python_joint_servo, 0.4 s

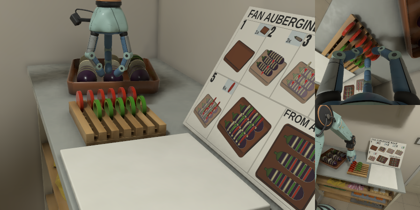R joints 5 27 103 -1 44 -22, 479 -49 105, -2 -2 -100, 95 31 -2, 26, tips 0 -21 147, 18 10 146, -18 11 147. Torso joints 289. Base. Camera 246 -970 346, 34 88 -33, 93 -36 2
arm.servo_j([0.087, 0.478, 1.793, -0.021, 0.764, -0.387])
arm.gripper.move(0.026)
arm.move_thumb(0.000, -0.021, 0.147)
arm.move_index(0.018, 0.010, 0.146)
arm.move_middle(-0.018, 0.011, 0.147)
torso.move(0.289)
base.move(0.000, 0.000, 0.000)

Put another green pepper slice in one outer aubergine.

arm.servo_j([0.274, 0.426, 1.923, 0.055, 0.672, -0.330])
arm.move_index(0.018, 0.010, 0.147)
